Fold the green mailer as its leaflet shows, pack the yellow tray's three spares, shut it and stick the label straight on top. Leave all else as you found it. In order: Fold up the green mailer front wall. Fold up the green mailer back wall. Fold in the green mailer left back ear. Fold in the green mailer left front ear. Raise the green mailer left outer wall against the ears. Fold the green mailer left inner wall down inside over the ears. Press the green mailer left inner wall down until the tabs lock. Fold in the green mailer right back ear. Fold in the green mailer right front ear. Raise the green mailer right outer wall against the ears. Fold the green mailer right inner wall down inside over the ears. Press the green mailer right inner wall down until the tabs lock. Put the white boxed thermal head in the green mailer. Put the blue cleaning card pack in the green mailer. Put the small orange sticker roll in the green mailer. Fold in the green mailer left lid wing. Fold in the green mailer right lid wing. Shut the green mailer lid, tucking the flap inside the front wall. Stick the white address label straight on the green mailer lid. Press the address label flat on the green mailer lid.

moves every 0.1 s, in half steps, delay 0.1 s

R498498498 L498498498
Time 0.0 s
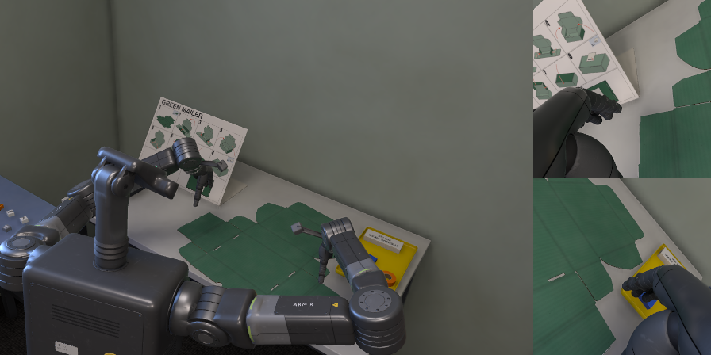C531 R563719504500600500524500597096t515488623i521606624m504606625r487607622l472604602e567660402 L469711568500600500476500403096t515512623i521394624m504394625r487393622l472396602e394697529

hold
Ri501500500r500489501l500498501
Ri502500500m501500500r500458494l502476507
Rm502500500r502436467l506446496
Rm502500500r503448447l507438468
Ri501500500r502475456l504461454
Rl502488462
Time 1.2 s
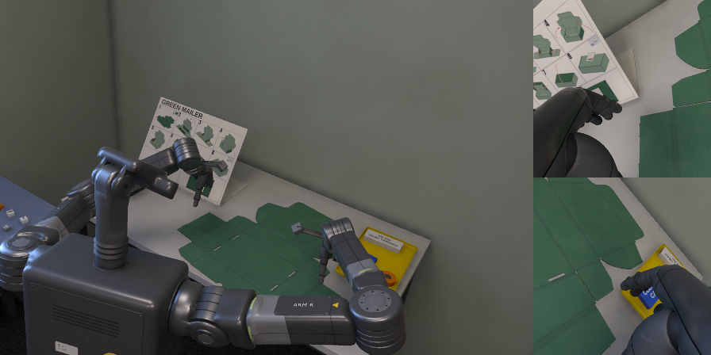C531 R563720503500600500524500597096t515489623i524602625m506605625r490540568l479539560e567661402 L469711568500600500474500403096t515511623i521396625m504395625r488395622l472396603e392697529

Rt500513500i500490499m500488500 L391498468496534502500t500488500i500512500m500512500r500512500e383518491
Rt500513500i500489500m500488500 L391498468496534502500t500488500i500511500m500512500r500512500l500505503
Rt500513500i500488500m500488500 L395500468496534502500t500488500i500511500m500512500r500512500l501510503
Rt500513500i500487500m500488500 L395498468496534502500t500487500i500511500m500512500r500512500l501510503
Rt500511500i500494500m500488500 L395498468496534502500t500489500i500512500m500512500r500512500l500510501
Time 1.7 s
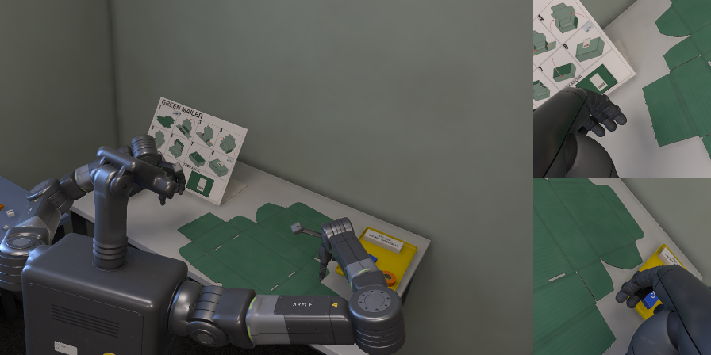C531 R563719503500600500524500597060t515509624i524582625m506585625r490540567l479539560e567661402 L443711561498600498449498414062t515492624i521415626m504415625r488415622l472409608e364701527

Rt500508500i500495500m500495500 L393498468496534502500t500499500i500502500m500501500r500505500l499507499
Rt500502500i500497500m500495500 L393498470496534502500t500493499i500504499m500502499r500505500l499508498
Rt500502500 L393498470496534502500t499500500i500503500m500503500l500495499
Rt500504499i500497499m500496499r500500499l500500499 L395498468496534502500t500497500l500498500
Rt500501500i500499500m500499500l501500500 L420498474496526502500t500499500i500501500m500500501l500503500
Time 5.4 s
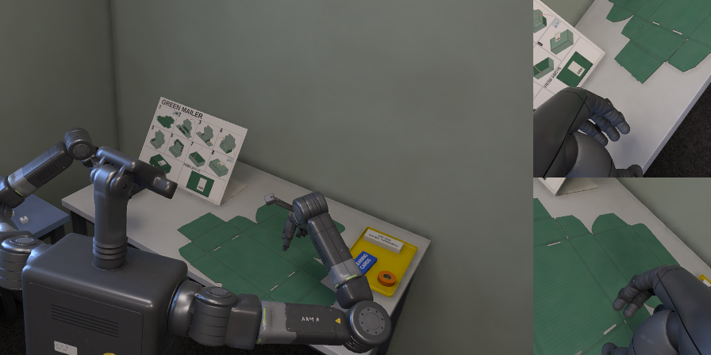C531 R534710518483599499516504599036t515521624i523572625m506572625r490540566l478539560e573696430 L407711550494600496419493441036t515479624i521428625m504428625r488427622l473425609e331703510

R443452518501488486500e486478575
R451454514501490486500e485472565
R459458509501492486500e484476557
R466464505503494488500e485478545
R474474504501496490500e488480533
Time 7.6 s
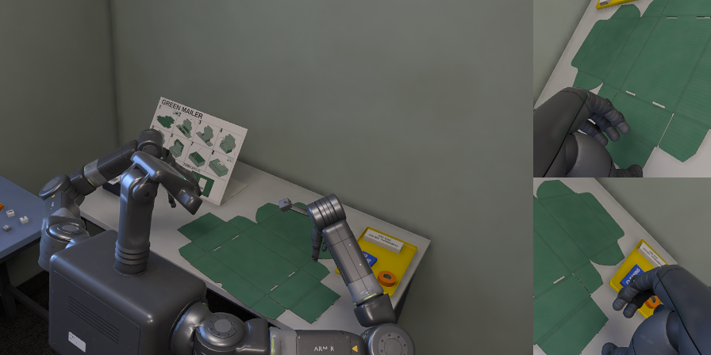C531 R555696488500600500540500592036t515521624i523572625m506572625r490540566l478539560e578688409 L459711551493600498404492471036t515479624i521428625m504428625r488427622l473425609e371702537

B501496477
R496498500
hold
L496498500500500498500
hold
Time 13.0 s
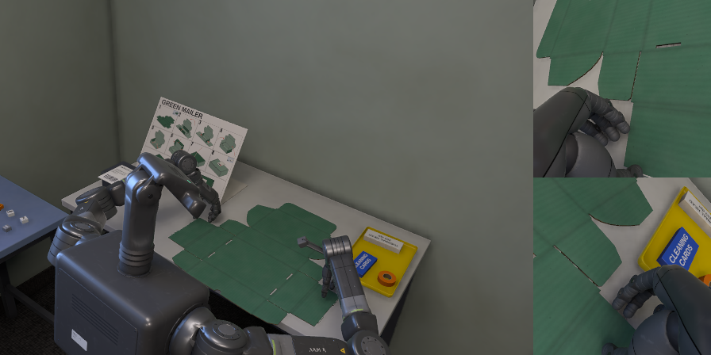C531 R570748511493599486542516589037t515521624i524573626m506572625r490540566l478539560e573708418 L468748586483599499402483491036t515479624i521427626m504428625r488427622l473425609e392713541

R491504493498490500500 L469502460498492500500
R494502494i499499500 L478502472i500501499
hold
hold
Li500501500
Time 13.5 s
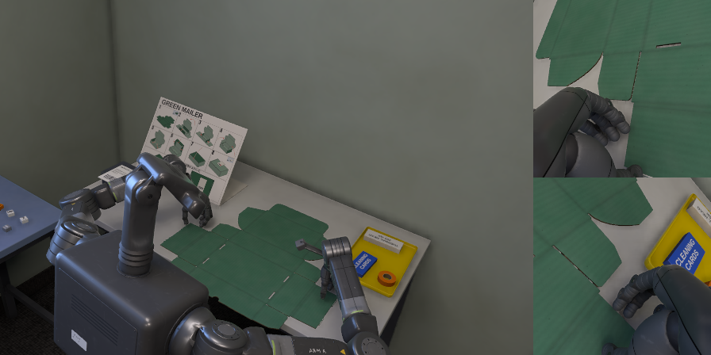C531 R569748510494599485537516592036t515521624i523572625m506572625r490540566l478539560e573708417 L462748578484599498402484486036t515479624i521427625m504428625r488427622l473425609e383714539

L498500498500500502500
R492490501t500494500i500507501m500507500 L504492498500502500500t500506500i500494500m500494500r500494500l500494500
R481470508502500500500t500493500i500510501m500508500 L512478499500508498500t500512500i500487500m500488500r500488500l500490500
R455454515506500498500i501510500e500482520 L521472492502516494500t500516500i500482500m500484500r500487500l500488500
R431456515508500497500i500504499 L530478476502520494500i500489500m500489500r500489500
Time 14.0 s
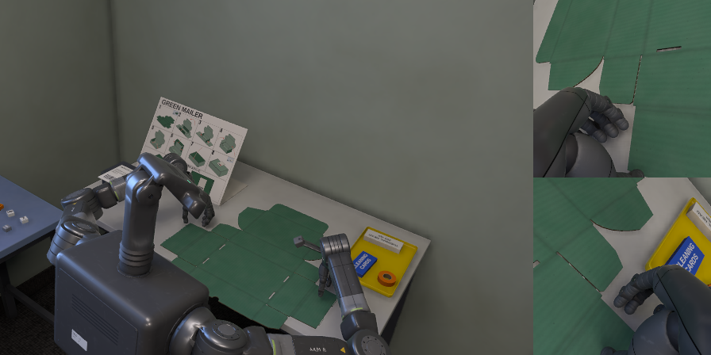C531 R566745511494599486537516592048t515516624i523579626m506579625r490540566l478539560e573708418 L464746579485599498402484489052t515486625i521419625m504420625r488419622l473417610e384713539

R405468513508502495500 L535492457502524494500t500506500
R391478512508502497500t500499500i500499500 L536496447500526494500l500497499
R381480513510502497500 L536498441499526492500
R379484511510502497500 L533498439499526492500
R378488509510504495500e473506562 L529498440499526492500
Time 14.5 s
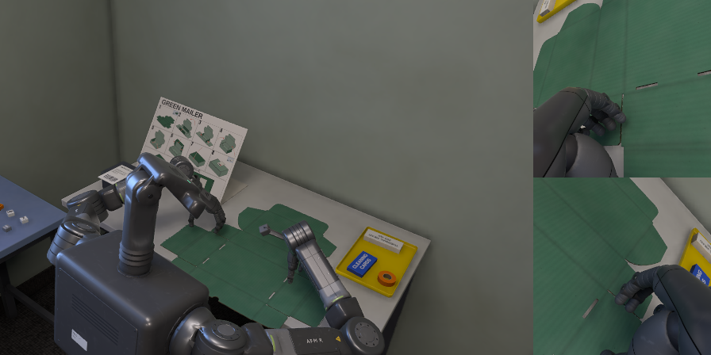C531 R541738515497600493538507592052t515514624i524581625m506580625r490540566l478539560e570707426 L473744568490600501401490510069t515495624i521411625m504412625r487411622l472409609e387715539

R378492507510502495500e467504565 L526498442498526494500e508506501
R378494501512502495500 L520498446498526494500
R377496493514500495500 L516498451497526492500
R380500481517500493500 L510502453497526490500
R381500471519500490500 L509504457497524490500
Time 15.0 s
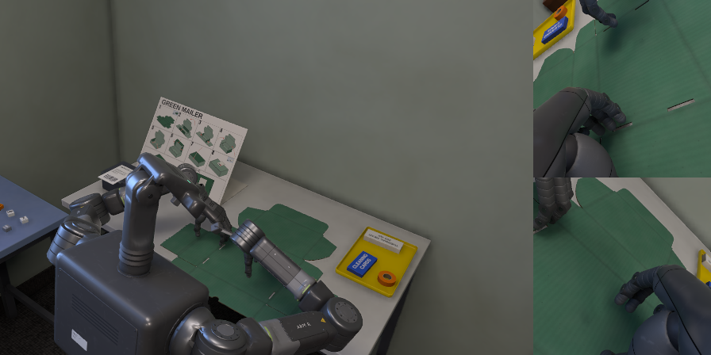C531 R514737517501600502540498592052t515513624i524581625m506580625r490540566l478539560e562710442 L478744556496600501405496530068t515495625i521411625m504412625r488411622l472409608e389717539

R391502460521500490500e450512556 L505504461498522494500
R402504451523500490500e456490554 L501504466498518496500
R422516448525500490500e461492543 L498506470498514498500
R438532445525500490500e460512531 L496508476498510498500
R456546451523500490500e465530517 L497512482500508500500
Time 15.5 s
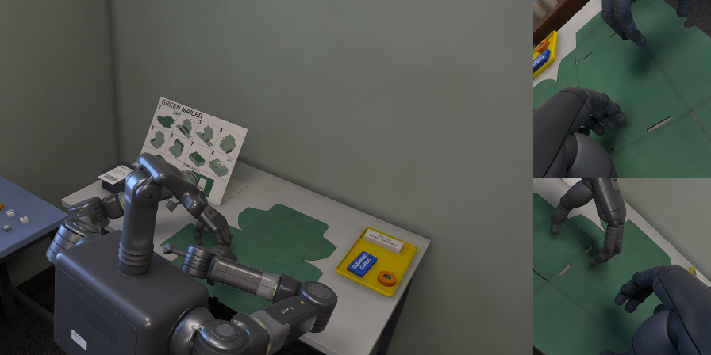C531 R487739507511597524539474588052t515513624i524581625m506580625r490540566l478539560e550711456 L479746546502600499412502547068t515495625i521411625m504412625r488411622l472409608e389720538

R475550466521500490500e476538504 L499520490
R493548487517500491500e489536493 L500520494
R506546504513500493500 L500514498
R516532521510500495500
R523514534 L500514500
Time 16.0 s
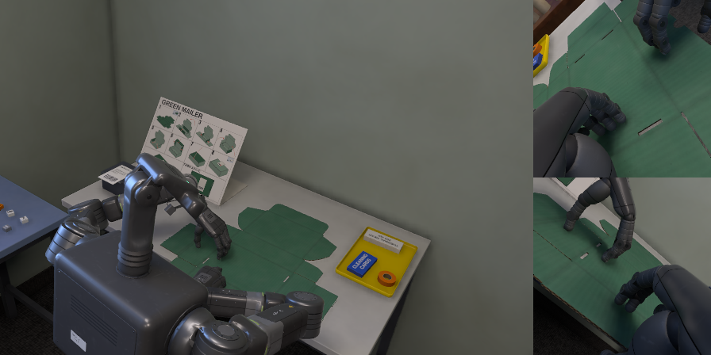C531 R484751503518590539536457583052t515513624i524581625m506580625r490540566l478539560e545719457 L479748544501600500413501550070t515496624i521411625m504412625r488411622l472409608e389721537

R520500531
R511496517
Lt500498500m499499501
hold
R502498500
R502496500t500501500i500497500m500498500
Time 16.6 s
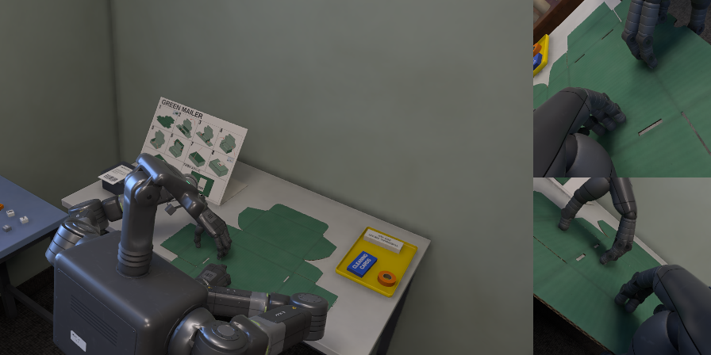C531 R486752507518590540536456582054t515512624i524581625m506580625r490540566l478539560e547718455 L479748544501600500413501550070t515496624i521411625m504412625r488411622l472409608e389721537

R500490496i500495500m500495500 Lt500497501
R499484492500502502500i500495500
R497480490498504502500i500495500m500495500 Lm499498501
R500478494496506502500t500501500i500495500m500496500e491492513
R500474500494506502500i500495500m500496500 Lt500497500
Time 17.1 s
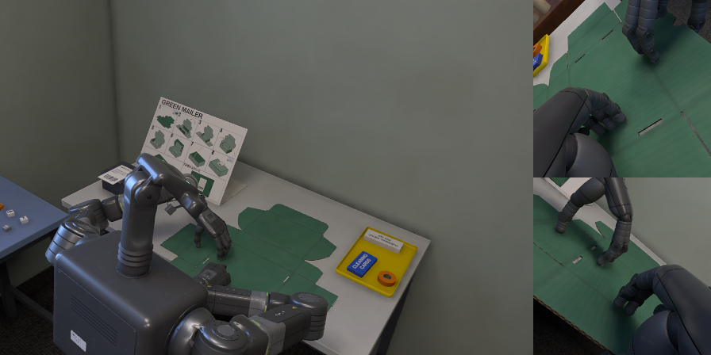C531 R486749506518590540537457582049t515512624i524575625m506575625r490540566l478539560e547718455 L479748544501600500413501550069t515496625i521411625m504412625r488411622l472409608e389721538

R504472504492506503500i500495500m500496500
R507470508490508505500i500495500m500496500
R509470511488508505500i500495500m500496500 Lt500496500
R511474513488508507500t500503500i500495500m500496500
R513476515487508507500t501503500i500495500m500496500
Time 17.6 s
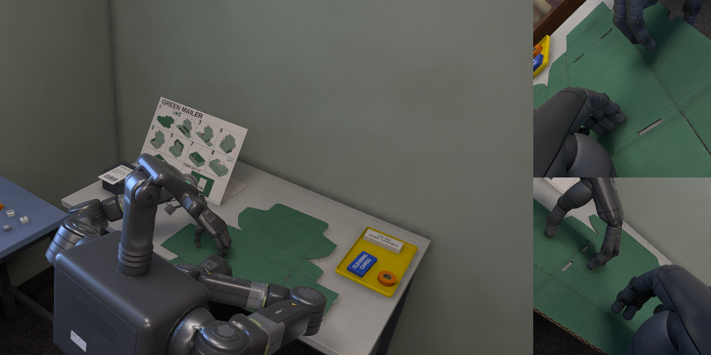C531 R487744507517593532544464582045t514508624i524567625m506569625r490540566l478539560e545716458 L479748545502600500413502550069t515496624i521411625m504411625r488411622l472409608e389721538

R513480517487508509500i500495500m500496500e502482506
R514482519485508509500t501504500i500495500m500496500e505474508
R514484519485506509500t501504500i500495500m500496500e506472506 Lt499497501
R514488519485504511500t502504500i500495500m500496500e508474501 Lm501499501
R514490519485502511500i500495500m500496500e510476499
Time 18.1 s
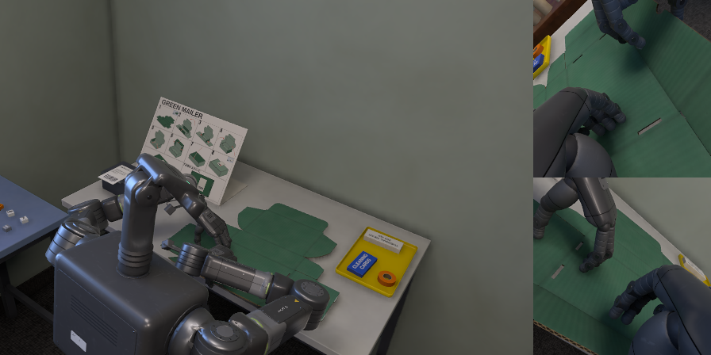C531 R490740510513597519550477583042t513504624i524560625m506563625r490540566l478539560e546712459 L479748545502600500413502550069t515495624i521411625m503411625r488411622l472409608e388721537

R511492517485500509500i500495500m500496500e510476499
R511494517487500509500i500494500m500496500e510476501
R509496517489500509500m500496500e510476501 L498516498
R511496517490502507500m500496500e508478501 Lt500498500i500502501m501501500
R509496515490502507500m500495500e506478500 Lt501494500i500505501m500502500
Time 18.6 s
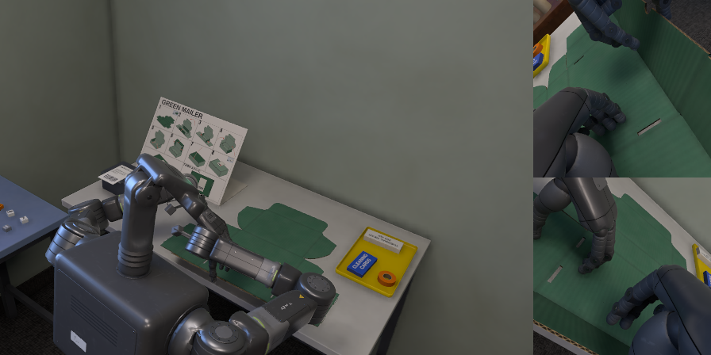C531 R491738513505600508552490585036t513504624i524553626m506557625r490540566l478539560e549706459 L479748545501600500413501549069t515495625i521411625m504411626r488411622l472409608e389721538

Rm500495500
Rt502508500i499498499m500500499 Lt501493500m500502500
R502500504t503518499i498493497m500497497r500500498l501500498
Rt504529497i497489495m500493495r500500497 Lt501494500i500502500
Rt505536494i497487494m499489494r500500497l501501497 Lt501495500i500501500
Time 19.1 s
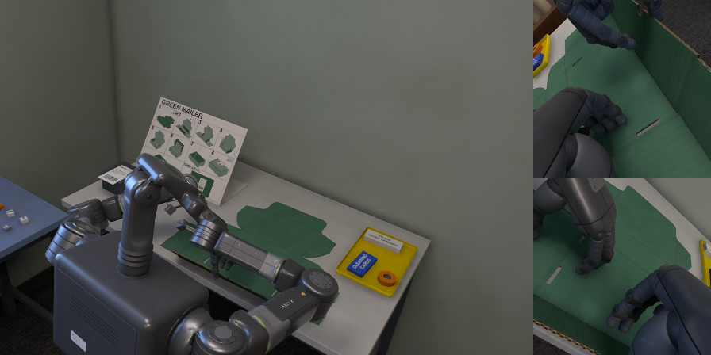C531 R492738515502600503552497585029t512506624i523549624m506552624r490540566l478539559e549703459 L479748545501600500413501550068t514495624i521414626m504412625r488411622l472409608e389721537

Rr500500497 Lt501496501m500501500
Rt503525494i498492497m499490497r500500497l501500497 Lt501497501i500500499
Ri499492497m500492499r500500497l500500498 Li500499500
Rt503522494m499492499r500500497l500500498 Lt501499500m501500500
R511504515492500503500t503526491m499493497r500501497l500500498e504488500
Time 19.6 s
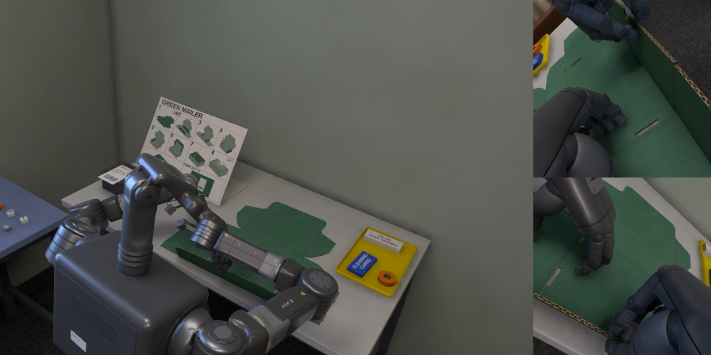C531 R492737515502600503552496585000t514527623i520539621m505540620r490540561l479540555e549703459 L479748545501600500413501550067t514495625i521414625m503412625r488411622l472409608e389721538

R523504534483500509500t504529490i498495497l500501498e508472499 Lt501497500
R532504546475500516500i498496498r500501497l500501498e508470499 Li500501500
R531506544471500518500 Li500500499
R527510536471500518500 Lt502498500
R520512531471500518500t503526491i497493496m499492495r500501499l500501499 Lt502499500
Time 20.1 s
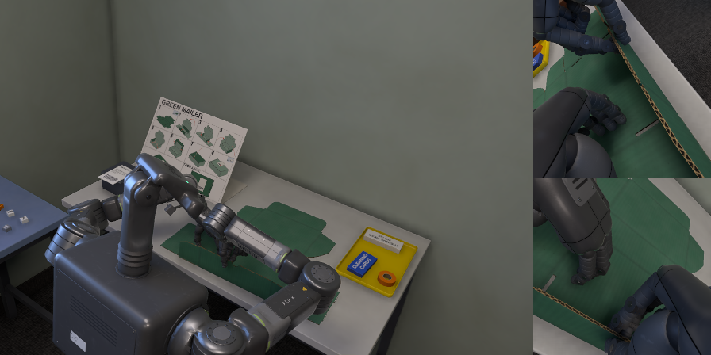C531 R496737522493599488552514585000t515527623i522539621m505540621r490541557l478541552e550698459 L479748545501600500413501550068t513495624i521413625m504412625r488411622l472409608e389721537

R518516525469500518500 Li500499500
R516520523469500520500 Lt501498500
R516524521469502520500t504526491m499491494r499501499
R515526519469502518500
R513528517467500519500 Lt501498501
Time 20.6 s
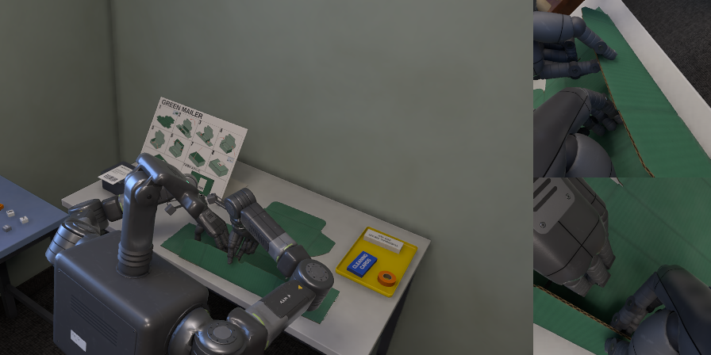C531 R499740527477590463546544577000t515527623i521540622m505540622r490542556l478542551e545700463 L479748545501600500413501550069t514496624i521412625m504412625r488411622l472409608e389721537

R513530515467500519500e464498525
R509524511477502514500m499490493r500501500e473494518
R506516506490502505500 Lt501499500
R506512502m499492494
hold
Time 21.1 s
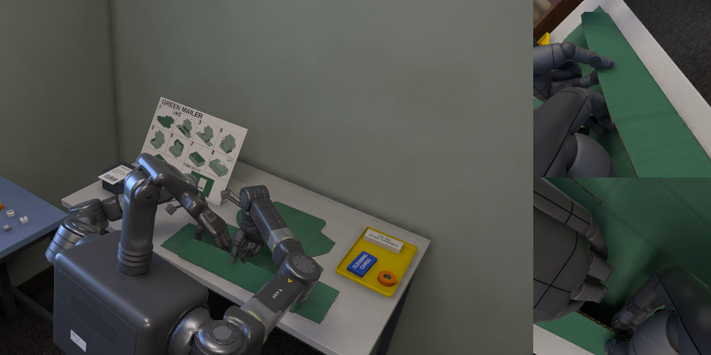C531 R500744529466576445539565565000t515526623i520538621m505538621r490543556l478542551e538699468 L479748545501600500413500549068t514495624i519413625m505412625r488411622l472409608e389721538

Ri498495497
R504508500506502496500 Lt501494501i502505501m499503501r500509500l500509501
R502498494517502489500 Lt502484500i501510500m499506500
R497488486527500482500m499492494 Lt502472498i501516500m499509500
R494482480532500477500m499491493 Lt503465495i501518498m500510499
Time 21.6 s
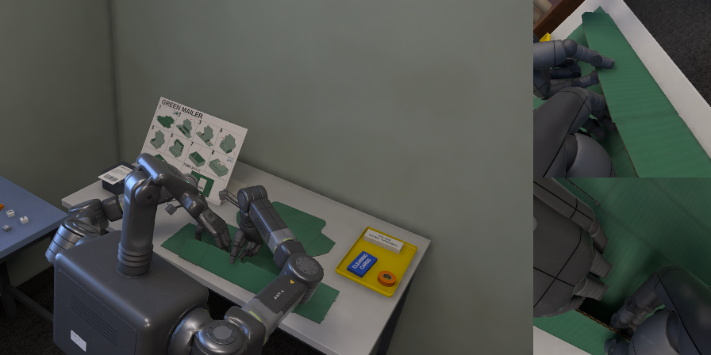C531 R500743529468579448541561568000t514526623i521539621m505539621r490543556l478542551e540699466 L479748545501600500413501549067t514496624i520415625m505413625r488417622l473416610e389721538

R492482479534500477500 Lt503465494i500516498m500509499r500503500l500503500
R490484477537502479500i497493496m498489492 Lt503470493i500515497m500511499r500509500l500508500
R490484475535502479500 Lt502483495i500514498m500512499r500512500l500512500
R488486473534500477500e521484484 Lt501490497i500513498m500511499r500511500l500511500
R490490475531500480500 Lt500493498i500511498m500510499r500509500l500509500
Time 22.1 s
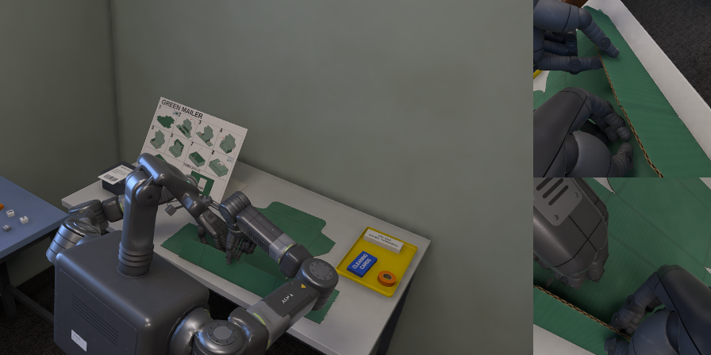C531 R498738525485596476550528582000t515527623i521540622m505540622r490543556l478542551e548697461 L479749544502600499413503550004t517454617i520439623m504430623r488429622l473427610e389721537

R495494484519500486500 Lt500499501i500508499r500506500l500506500
R499500492508502495500 Lt499505503i500505500m500501501
Lt499511504i501501500m500498501
Rm498488490 Lt498514505i501498501m500496502
R500498498500500500500 L500498498500500500500t499515504i501496501m500496501
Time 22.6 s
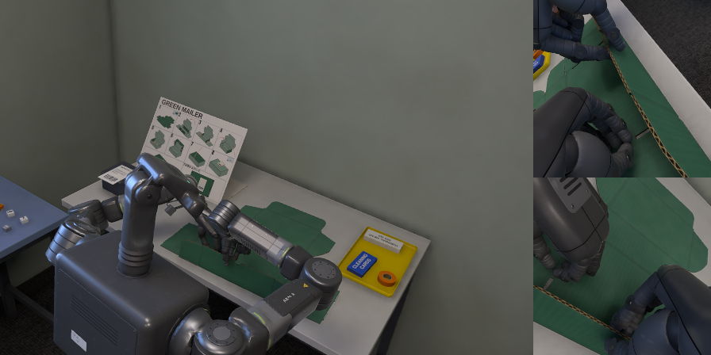C531 R497737523492599488552515584000t515527623i521540622m505540622r490543556l478542551e550695459 L479749544503600499413503550005t517458620i520440624m504437624r488437622l473435610e388721537

Lt499510503
hold
Lt500498500i500504500m500503500r500504500l500504500
Lt500497500m500504500
Lt501496499i500505499m500504500
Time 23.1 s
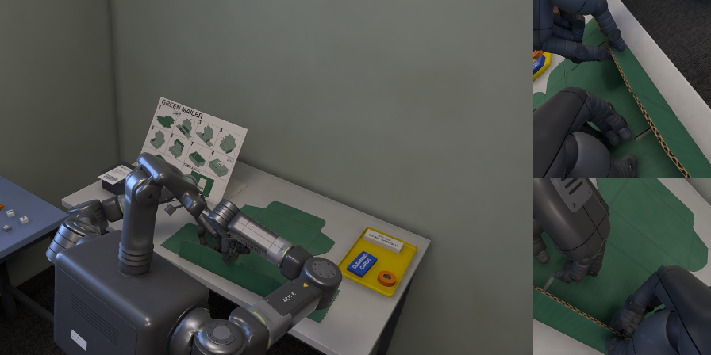C531 R497737523492599488551515585000t515527623i521540621m505540621r490543556l478542551e550695459 L479748544503600499413503550015t515467623i521438625m504435625r488439622l472437610e388721537

Lt501494499i500504499m500503500r500502500l500502500
R500498498502500498500 Lt501494498i500504499m500503499r500502500l500502500
R495498490510500493500 L500500498t501494498
R493496483519500488500 L498502500t501495498i500503499m500503499r500502500l500502500
R490496479523502486500 L496502500502500502500t501495499i500503499m500502500
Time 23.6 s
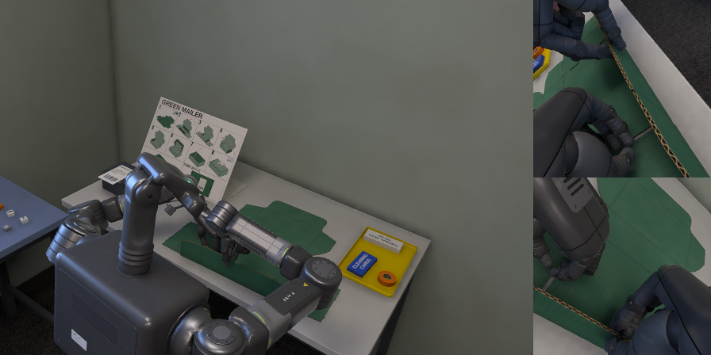C531 R497737523494599490551512585000t515527623i521540621m505540621r490543556l478542551e550695459 L479749544503600499413503550003t516460621i521444623m504440624r488442622l473440610e388721537

R490498479525502486500m498487490 L496502500t500500501i500501500
R490498479523502486500 L494504500t499506503i500499501m500498501
R492498479523500486500 L494504500500498504500m500498501
R493496483519500488500 L494500502500498502500
R495496484513500491500 L497492508496498498500
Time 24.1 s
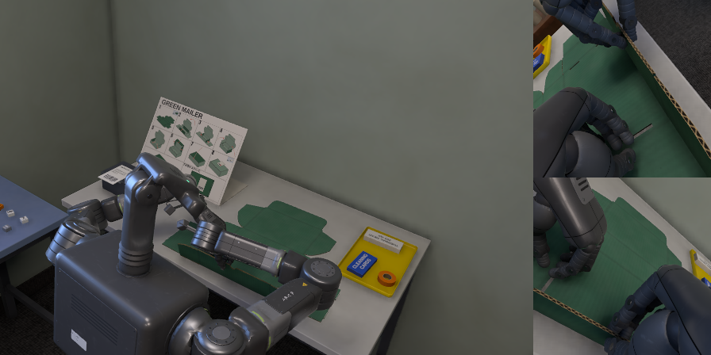C531 R494736518507599512551486585000t515527623i521539621m505540621r490543556l478542551e551695459 L479748545502600499413502549006t516461622i521442625m504440624r488443622l473442610e388721537

R497496490508502495500 L500482530487498489500
L504472550476496480500t500498500i499504499m500502500r500501500l500501500
R500498498500500500500 L511476559472496476500t500497499i500503499m500503500r500503500l500503500
L521486561472498476500t500502502i500500501m500501501l500504500
Rt504525492i498494497m498486489 L539494557472502478500t500500502i500501502m500504501r500505500l500505500
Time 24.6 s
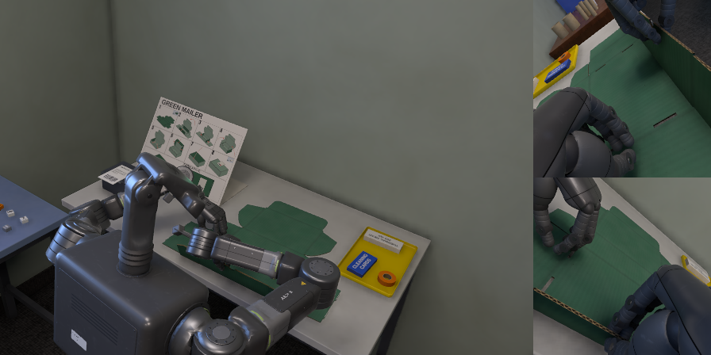C531 R494736517510598517551481584000t515527623i521539621m505540621r490543556l478542551e550695460 L480744554515597483413521545003t515461623i521445624m504442625r488445622l472443610e390722537

L554496554474504478500i500501501
L568498547476506480500t500495500i500505500m500505500
L571500543479506484500t500495500i500505500m500506500
L554500526485504489500t501490497i500506498m500503499
L525498510t502478491i499513495m500506497
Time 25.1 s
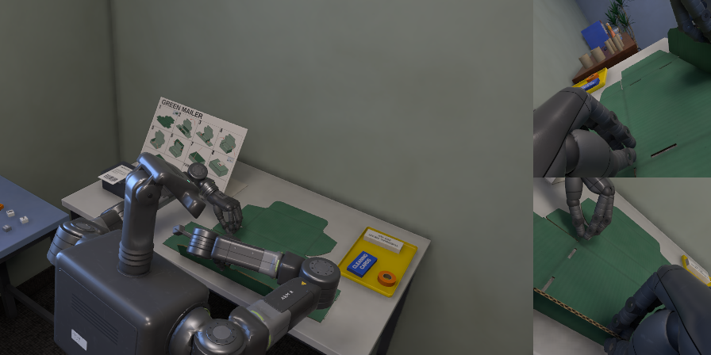C531 R494736517510598517551481584000t515527624i521539621m505539621r490543556l478542551e550695459 L495744566530587462421545542000t515459625i521447626m504448626r488449622l473447610e412721539

Lt503471485i498517492m500508495
R498498496 Lt502480492i498513495m500505498
Lt501492497i498507498m500502500
Lt501504501i497501500m501500501
Rm498486488 Li500502499
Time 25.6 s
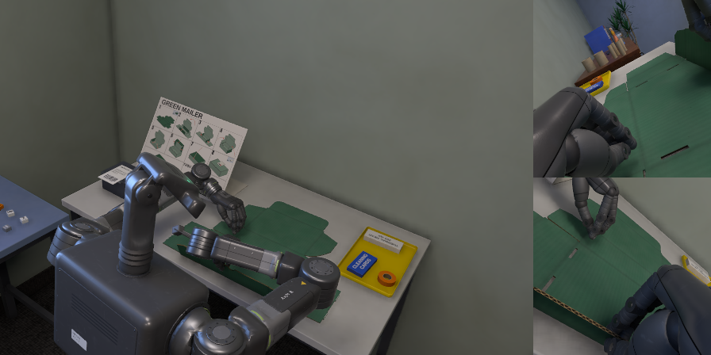C531 R494736517510598517551481584000t515527624i521539621m505539621r490543556l478542551e550695460 L497744567531587461422547541000t513451622i522448626m503449625r488449622l473447610e417719539

R504498496 L502498496t501503500i500502499
Lt501501500
Lm499500500
hold
Lt500501500m499499500
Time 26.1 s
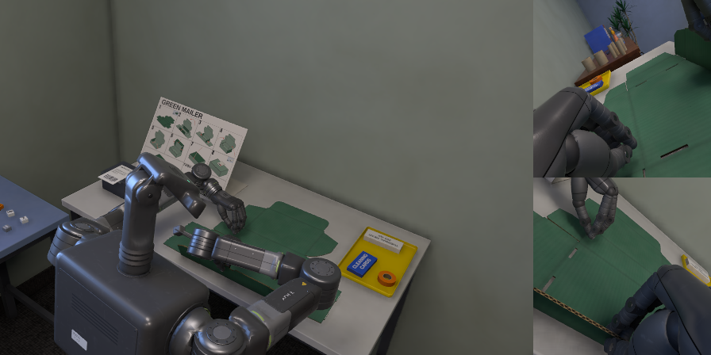C531 R494736517510598517551481584000t515527624i521539621m505539620r490543556l478542551e550695459 L497744567531587461422546541000t514454622i522448626m504449625r488449622l473447610e417720539

Li500501500m500499500
L504502498498500498500
L512516503495502492500
L519528507495502488500
L514532503t500501500i500501500
L506526500498500496500
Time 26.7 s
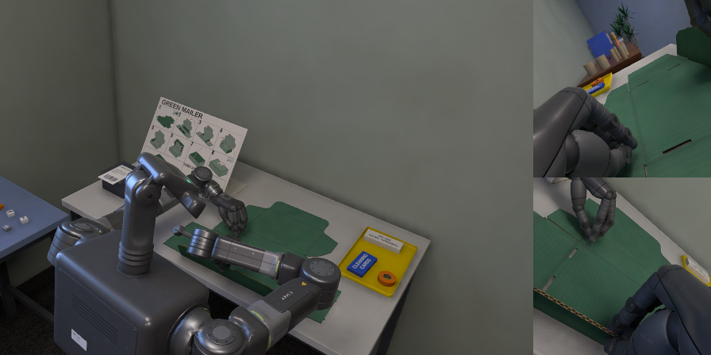C531 R494736517510598517551481584000t515527624i521539621m505539620r490543556l478542551e550695459 L499747568534584458424551540000t513455622i522448626m503449625r488449622l473447610e421719539

Ri498495497m497485487 L500522498r500501499l500502500
R500500498 L500526498l500504500
Lt501499500i500502500
Lt501497500i499503499m500501501r500501500
hold
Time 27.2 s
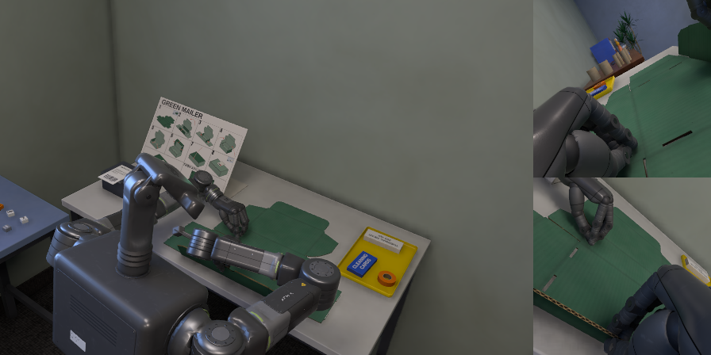C531 R494736517510598517551480584000t515527624i521539621m505539620r490543556l478542551e550695459 L500749568538582458426554540000t513454622i523449626m503448624r487449621l472451610e425719538

Li499504499
Lm500502500
R507476508496500502500t504526491i499496498e502480500 Lt502497499i499505498
R515446515492500505500e506464498 Li498504498
R524426528487502509500e506454498 Lt502497500i498505498m501502500
R527426536479502514500e502448500
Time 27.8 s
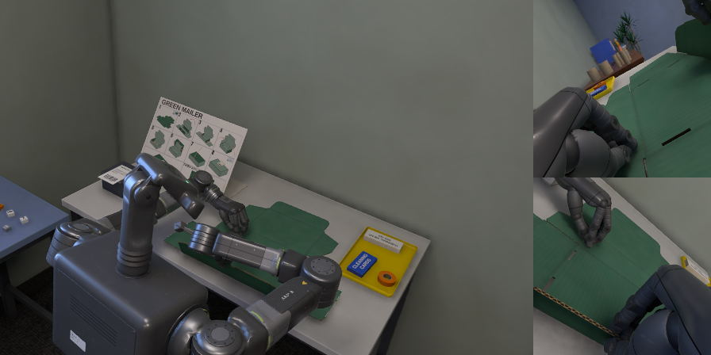C531 R495732518509599515551483584000t515527624i519540621m505539620r490543556l478542551e551692459 L500749568538582458426554541000t513453622i522450626m503448624r487449622l473451610e425719538

R530428546475500516500i501497498e498434500
R532428550475500516500e492438503
R534434554477500516500 Li499505498
R535442558477502516500i498495498
R539450563477502514500
